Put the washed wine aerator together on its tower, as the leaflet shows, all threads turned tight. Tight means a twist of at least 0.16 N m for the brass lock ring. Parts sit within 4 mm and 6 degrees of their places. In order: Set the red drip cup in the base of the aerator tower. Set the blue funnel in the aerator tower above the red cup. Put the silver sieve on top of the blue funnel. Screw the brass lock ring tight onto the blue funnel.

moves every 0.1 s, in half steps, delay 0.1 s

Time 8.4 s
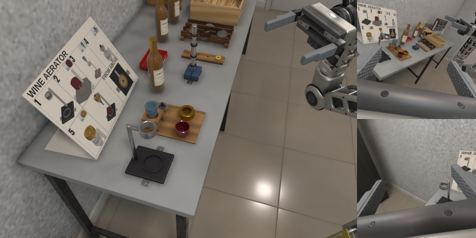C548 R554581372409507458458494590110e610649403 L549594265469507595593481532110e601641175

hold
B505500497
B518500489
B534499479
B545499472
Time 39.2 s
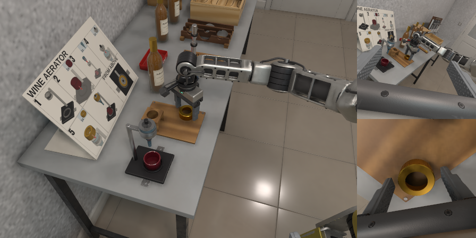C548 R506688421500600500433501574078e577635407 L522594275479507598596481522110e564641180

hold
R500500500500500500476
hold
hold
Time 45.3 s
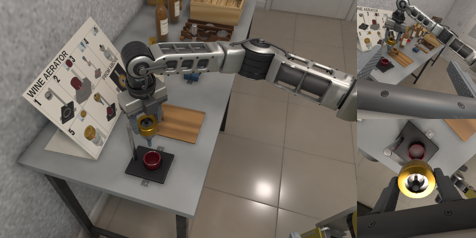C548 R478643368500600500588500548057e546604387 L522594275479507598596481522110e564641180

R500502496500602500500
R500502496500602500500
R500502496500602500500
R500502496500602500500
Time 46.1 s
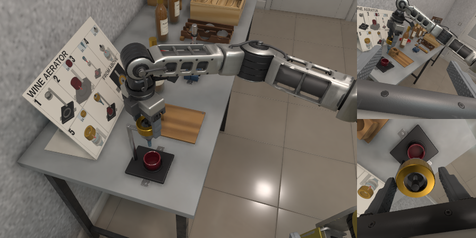C548 R478644368500600501568500427071e546605387 L522594275479507598596481522110e564641180

R500500500498492501500
R500500500498456501500
R500500500500416500500
R500500500500398500500
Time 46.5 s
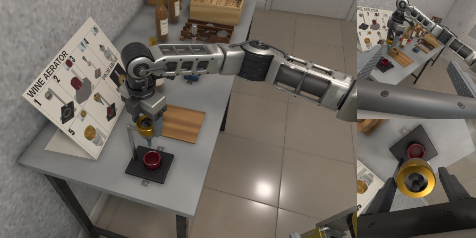C548 R478644368500600500578500437071e546605387 L522594275479507598596481522110e564641180

R500500500500394500500
R501500502500394500500
R500498500500394500500
R500498500500394500500
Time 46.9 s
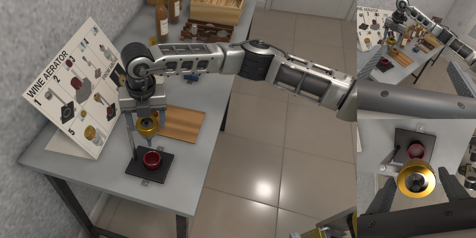C548 R478644368500600500598500519071e546604387 L522594275479507598596481522110e564641180

R500500500500394500500
R500500500500394500500
R500500500500394500500
R500500500500394500500
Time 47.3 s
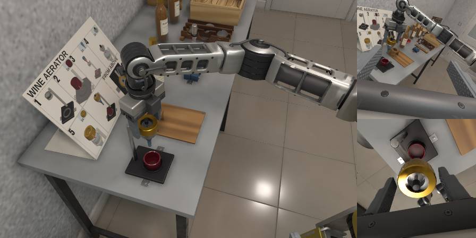C548 R478644368500600500555500584071e546604387 L522594275479507598596481522110e564641180

R500500500500394500500
R500500500500394500500
R500500500500394500500
R500500500498394501500
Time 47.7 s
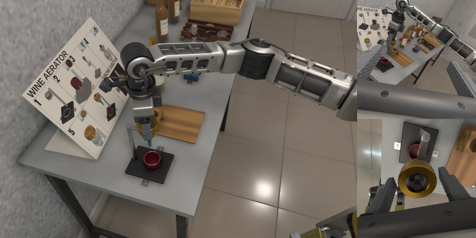C548 R478644368500600500478500598071e546603387 L522594275479507598596481522110e564641180

R500500500498394501500
R500500500500394500500
R500500500500394500500
R500500500500394500500
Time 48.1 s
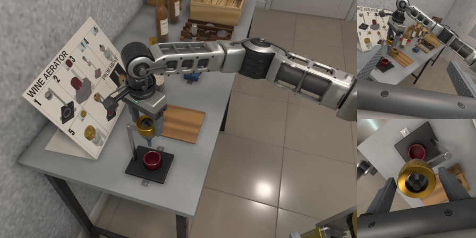C548 R478644368500600500415500553071e546603387 L522594275479507598596481522110e564641180

R498500501500394500500
R498500501500394500500
R500500500500396500500
R501500502500396500500
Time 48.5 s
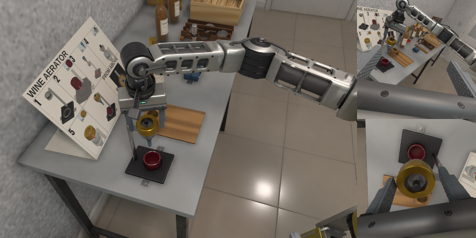C548 R478644368500600500401500486071e546603387 L522594275479507598596481522110e564641180

R500500500500394500500
R500500500500394500500
R500500500500400500500
R500500500500438500500
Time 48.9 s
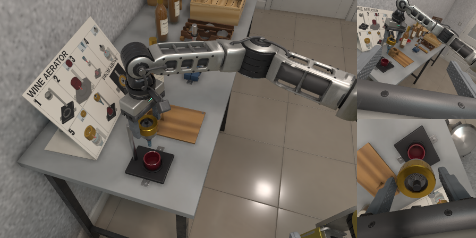C548 R478644368500600500448500415071e546602387 L522594275479507598596481522110e564641180

R500500500500478500500
hold
R500500500500500500483
hold
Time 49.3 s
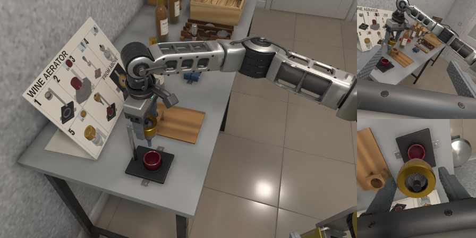C548 R478644368500600500465500406071e546602387 L522594275479507598596481522110e564641180

hold
hold
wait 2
R500500500500546500500
R500500500500590500497
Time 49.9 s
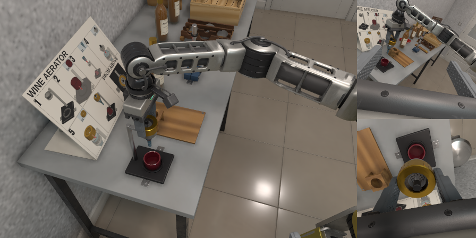C548 R478644368500600500461500408056e546602387 L522594275479507598596481522110e564641180

R500500500500606500500
R500500500500606500500
R500500500500606500500
R500500500500606500500
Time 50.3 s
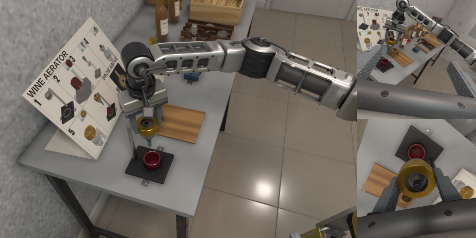C548 R478644368500600500411500453056e546603387 L522594275479507598596481522110e564641180

R499500498500608500500
R499500498500608500500
R499500498500606500500
R499500498500606500500
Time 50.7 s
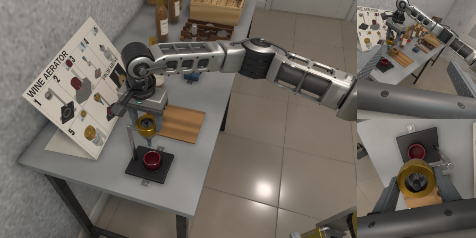C548 R478644368500600500409500541056e546603387 L522594275479507598596481522110e564641180

R499500498500606500500
R499500498500606500500
R497500499500608500500
R497500499500608500500
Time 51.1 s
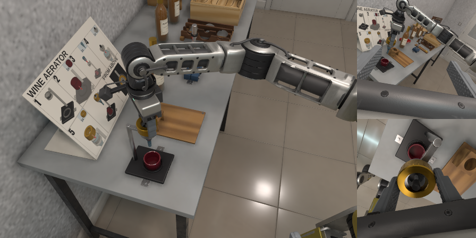C548 R478644368500600500465500594056e546604387 L522594275479507598596481522110e564641180

R497500499500606500500
R498500501500606500500e500496500
R498500501500608500500
R498500501500608500500
